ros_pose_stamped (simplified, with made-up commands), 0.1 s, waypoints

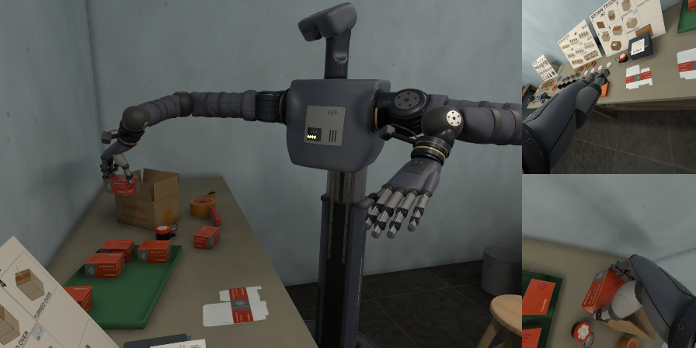R 474 -526 1032, -17 -3 -98, 21 -98 -1, 80, tips 15 2 125, 21 98 127, 4 96 126, -13 96 122, -28 95 107. L 441 302 1062, 5 -1 -100, -98 21 -5, 29, tips 56 -104 74, 27 -144 97, 5 -153 102, -17 -145 97, -40 -124 84. Base. Camera 1092 430 1320, -80 -54 -25, -56 83 1
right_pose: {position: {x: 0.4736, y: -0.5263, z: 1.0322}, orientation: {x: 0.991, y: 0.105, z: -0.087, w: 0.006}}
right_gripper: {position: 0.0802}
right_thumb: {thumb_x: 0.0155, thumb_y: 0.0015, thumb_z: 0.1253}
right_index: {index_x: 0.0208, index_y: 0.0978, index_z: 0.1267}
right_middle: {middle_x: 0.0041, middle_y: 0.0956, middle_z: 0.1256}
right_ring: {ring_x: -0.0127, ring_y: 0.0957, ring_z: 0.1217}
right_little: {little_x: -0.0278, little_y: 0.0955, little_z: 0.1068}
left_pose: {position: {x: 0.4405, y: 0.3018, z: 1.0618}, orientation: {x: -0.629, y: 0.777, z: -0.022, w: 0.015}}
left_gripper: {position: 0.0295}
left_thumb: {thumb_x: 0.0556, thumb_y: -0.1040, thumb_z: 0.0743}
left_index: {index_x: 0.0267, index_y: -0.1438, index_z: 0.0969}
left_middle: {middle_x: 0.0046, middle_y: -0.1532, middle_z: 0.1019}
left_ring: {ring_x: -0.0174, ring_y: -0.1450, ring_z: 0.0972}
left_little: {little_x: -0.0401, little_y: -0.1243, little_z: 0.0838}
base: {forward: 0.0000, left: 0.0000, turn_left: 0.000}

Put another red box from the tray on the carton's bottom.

right_pose: {position: {x: 0.4200, y: -0.5597, z: 1.0446}, orientation: {x: 0.991, y: 0.101, z: -0.089, w: 0.008}}
right_gripper: {position: 0.0653}
right_thumb: {thumb_x: 0.0154, thumb_y: 0.0180, thumb_z: 0.1256}
right_index: {index_x: 0.0206, index_y: 0.0905, index_z: 0.1282}
right_middle: {middle_x: 0.0041, middle_y: 0.0922, middle_z: 0.1253}
right_ring: {ring_x: -0.0121, ring_y: 0.0923, ring_z: 0.1224}
right_little: {little_x: -0.0280, little_y: 0.0964, little_z: 0.1070}
left_pose: {position: {x: 0.4404, y: 0.3020, z: 1.0619}, orientation: {x: -0.629, y: 0.777, z: -0.022, w: 0.016}}
left_gripper: {position: 0.0305}
left_thumb: {thumb_x: 0.0553, thumb_y: -0.1041, thumb_z: 0.0745}
left_middle: {middle_x: 0.0046, middle_y: -0.1535, middle_z: 0.1014}
left_ring: {ring_x: -0.0174, ring_y: -0.1451, ring_z: 0.0972}
left_little: {little_x: -0.0400, little_y: -0.1239, little_z: 0.0844}
base: {forward: 0.0001, left: 0.0000, turn_left: 0.000}
